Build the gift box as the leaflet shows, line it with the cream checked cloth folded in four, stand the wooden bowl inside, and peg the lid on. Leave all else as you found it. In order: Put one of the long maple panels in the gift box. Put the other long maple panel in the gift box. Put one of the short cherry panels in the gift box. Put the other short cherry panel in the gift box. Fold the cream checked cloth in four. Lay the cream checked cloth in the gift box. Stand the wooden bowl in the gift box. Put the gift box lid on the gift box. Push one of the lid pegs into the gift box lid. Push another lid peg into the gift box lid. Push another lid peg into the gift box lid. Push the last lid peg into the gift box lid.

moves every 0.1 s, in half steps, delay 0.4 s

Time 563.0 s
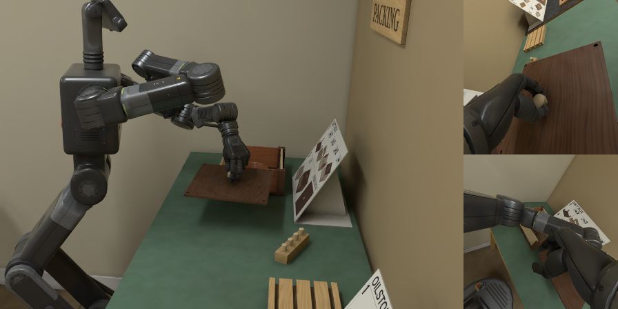C518 R450609693495599513586498552016t515525624i515569626m506543574r490541566l479539560e483565615 L505649654500600500458500591015t515470624i524439625m506441625r490457556l478459551e457622741

L518494588e477496553
L518494588e477494549
L518494588e477494545
L518492586e479492540
L518494586e479492538
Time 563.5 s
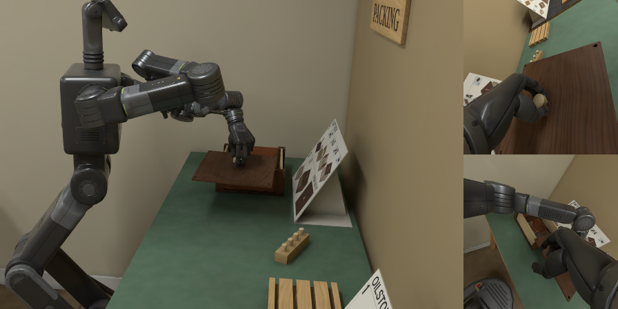C518 R450609693495599513586498552016t515525624i515569626m506543574r490541566l479539560e483565615 L510645674500600500458500591015t515470624i524439625m506441625r490457556l478459551e455618753

L518494586e481492534
L518492586e481490530
L518494586e483490528
L518494586e485488524
L518494586e488488520
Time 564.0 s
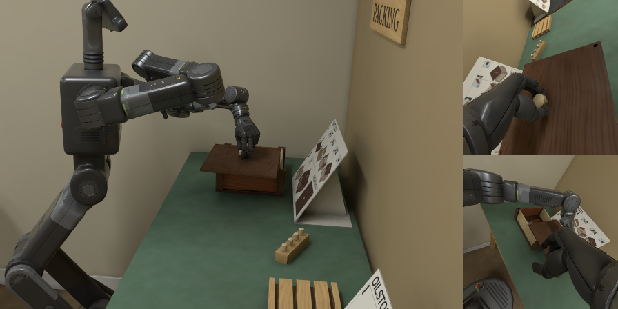C518 R450609693495599513586498552016t515525624i515569626m506543574r490541566l479539560e483566615 L515645696500600500458500591015t515470624i524439625m506441625r490457556l478459551e449617764

L518492584e490486518
L518492586e492486516
L518492584e496484512
L518492582e500482508
L514502568e502488504
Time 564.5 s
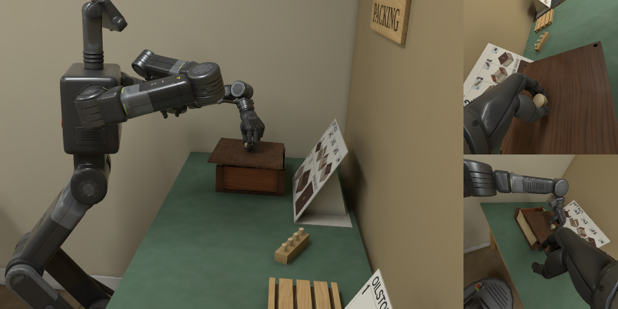C518 R450609694495599513586498552016t515525624i515569626m506543574r490541566l479539560e483565615 L520645718500600500458500591015t515470624i524439625m506441625r490457556l478459551e445615771

L509516544t503483495
L502518518
L500508502
hold
hold
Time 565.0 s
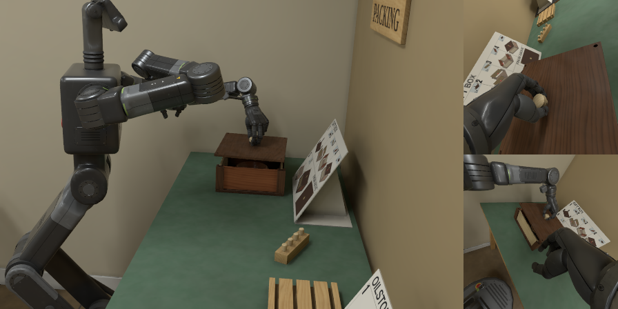C518 R450609694495599513586498552016t515525624i515569626m506543574r490541566l479539560e483565615 L525646738500600500458500591015t515470624i524439625m506441625r490457556l478459551e444612774

hold
hold
hold
L496498498
L496506496500498498500
L496510496500496496500
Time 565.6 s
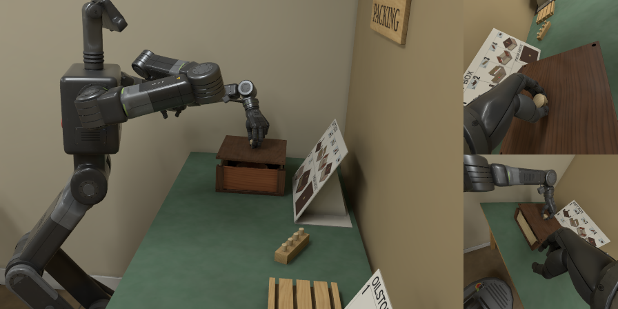C518 R450609693495599513586498552016t515525624i515569626m506543574r490541566l479539560e483565615 L526649739500600500458500591015t515470624i524439625m506441625r490457556l478459551e444613774

L496508496502496496500
hold
hold
hold
hold
hold
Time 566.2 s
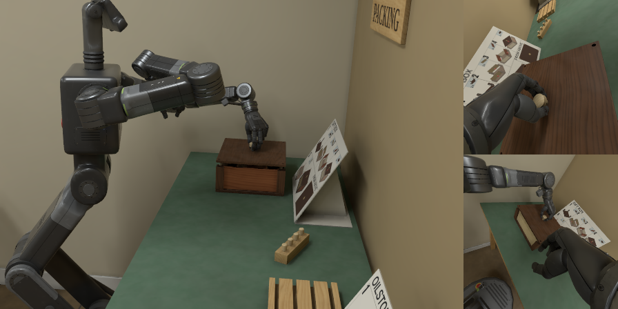C518 R450609694495599513586498552016t515525624i515569626m506543574r490541566l479539560e483566615 L525652739502600501456500590015t516470624i524439625m506441625r490457556l478459551e442615775

hold
L498492496
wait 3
L498494498
L498496498
hold
hold
L498498496
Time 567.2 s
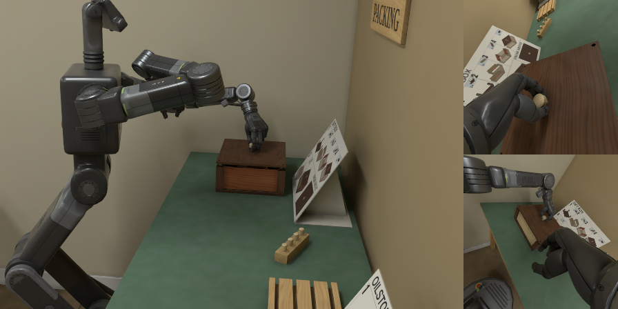C518 R450609693495599513586498552016t515525624i515569626m506543574r490541566l479539560e483566615 L525652739502600501456500590015t516470624i524439625m506441625r490457556l478459551e442615775

L498504496
L498510498
L498508498t501484495
hold
hold
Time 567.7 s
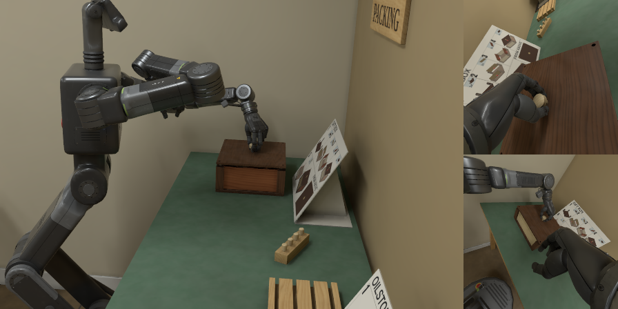C518 R450609693495599513586498552016t515525624i515569626m506543574r490541566l479539560e483566615 L525654739502600501456500590015t516470624i524439625m506441625r490457556l478459551e442615775

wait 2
Rt500496501i500505501m500500504
Rt499485502i500514502m499505523
Rt500473501i503527501m498528544
Rt500469498i507530498m499551544
Rt500477496i508521496m501556525
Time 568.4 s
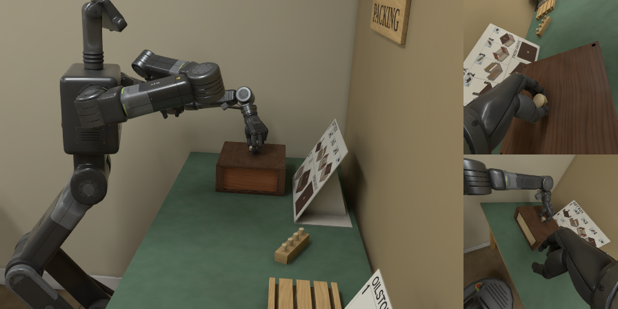C518 R450609693495599513586498552016t515525624i515569626m506543574r490541566l479539560e483566615 L526656739502600501456500590015t515470624i524439625m506441625r490457556l478459551e442616774

Rt500488497m502532506
Rm501516500
hold
hold
L498492498
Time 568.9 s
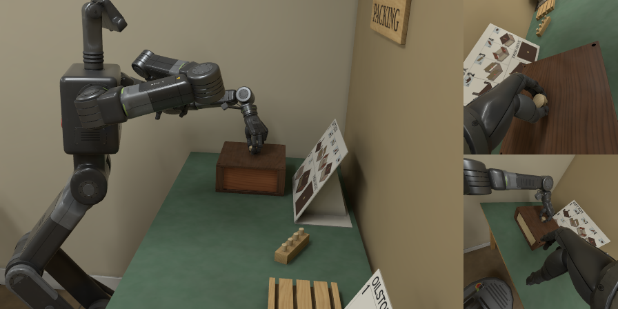C518 R450609693495599513586498552094t515491624i522602625m505597626r490541566l479539560e483566615 L525656739502600501456500590015t515470624i524439625m506441625r490457556l478459551e442616774

hold
hold
hold
hold
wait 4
R518508482t500509502i500498500m500496500 L498496498t500491498i499505499m500504498
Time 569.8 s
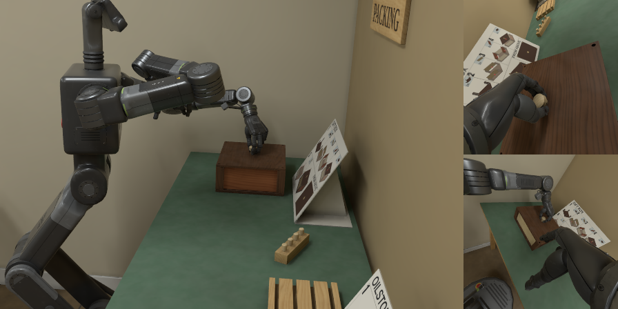C518 R450609693495599513586498552096t515488623i523601626m506606626r490541566l479539560e483566615 L525655739502600501456500590015t515470624i524439625m506441625r490457556l478459551e442616774

R539518465500502500500t500515502i500492500m500490500 L498494498t500499500i500501500m500501500
R561530449498504500500t500515501i500492499m500489499 L498474496t500501500i500499500m500499500
R573536438498504498500t500510499m500489499 L496450498t500501500i500499500m500499500
R580540432498504498500t500509499i500494499m500489500 L488418514t500501499i500499499m500498499
R582540430498504498500t500511500i500489500m500488500 L475402533t500501499i500499499
R580540432496502498500t500514500i500488500m501488500 L459410559t500505499i499493499m500493498r500502502l500501502
R582542432496502498500t500511500i500488500m501488500e464538395 L446432579t500512499i500487499m500488497r500502506l501502505
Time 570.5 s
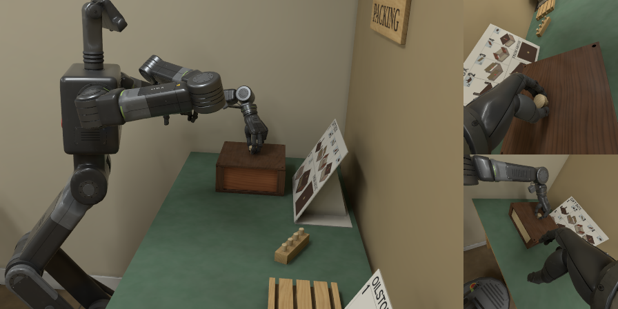C518 R459614686495599512586498550076t515503625i523592626m506595625r490541566l479539560e484570605 L525654739502600501456500590021t515473625i524436626m506438626r490457556l478459551e442616774

R583542434496504498500t500509500i500488500m500488500e460532407 L436468593t499509500i499489500m500488499r500500505l500501504
R587542434t500501500i501495500m500495500e456532417 L434488598t500505500m500494500r500500503
R585540434498504498500t500503499i500498499m500498499l500500499e456526427 L434500598m500499501r500500502l500500502
R586542432498504498500t500499500i500498500m500498500l500500499 L436502595t500499500r500500502
R583538434498504498500t500503500i500496500m500496500l501500500 L446498577i501501500r500500502
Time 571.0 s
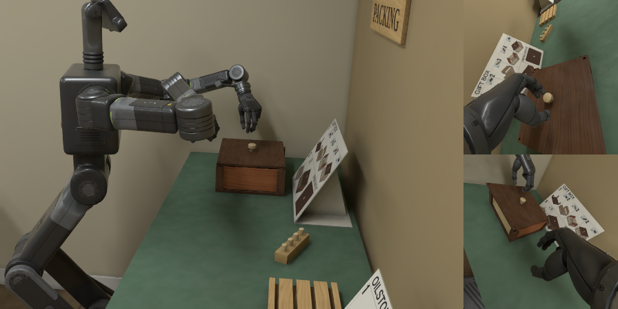C518 R482626667496599509588499548039t515521624i523575625m507575625r490541566l479539560e476584573 L516634755503600501456500590046t515484624i524423625m506423624r490459561l478460555e434608785

R582542432496504498500l500500501 L457500559r500500502l500500502
R584542432496504498500t500501500i501500500m499500500 L477498533r500500502
R584540432498504498500t500506499i500497499m500497499r500500499l500500499 L492498510
R584540432498504498500t500501500i500499500m500499500r500499500l500500499 Lr500501501l501500501
R584540432498504498500t500502500 Lr500501501
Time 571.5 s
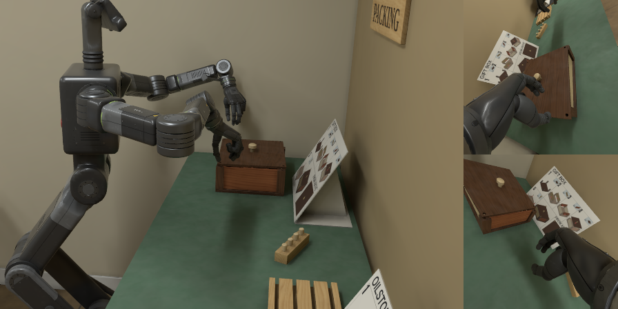C518 R503637651497600507589499545031t515523624i524569625m506569625r490541566l479539560e466590558 L502634776502600501456500590046t515484624i524423625m506422625r490459564l478460557e420607794

R583540434498504498500t500507499i499496500m500497500r500500498l500500498e494506494
R583540434496504498500t500501500i499500500m500499500r500500501l500500501e498504498
R582540432496504496500t500498500i500501500m500500501r500500501e504510506
R585540434t500496501m500502501e508512510
R584542432498504498500m500501500
